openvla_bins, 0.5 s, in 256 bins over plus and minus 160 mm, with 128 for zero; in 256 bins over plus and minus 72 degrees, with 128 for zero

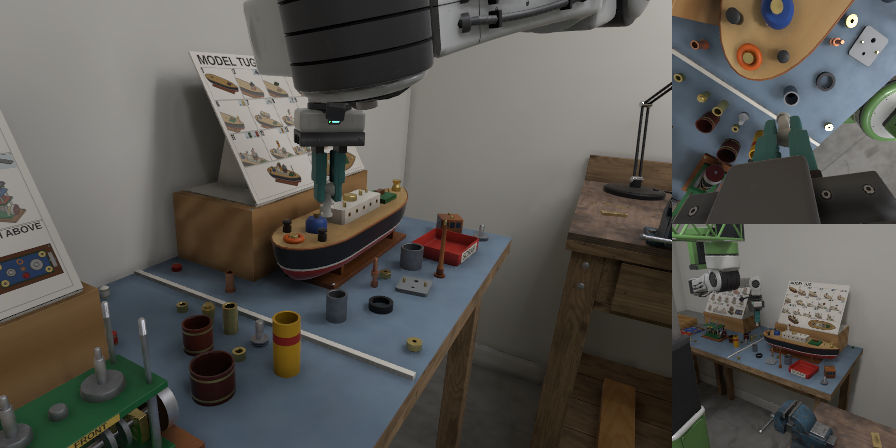R -13 -48 675, -3 95 31, 96 -6 28, 15. Base. Camera 376, 3 -95 -32

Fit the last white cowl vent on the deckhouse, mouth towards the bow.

143 102 208 129 85 114 25 128 128 128
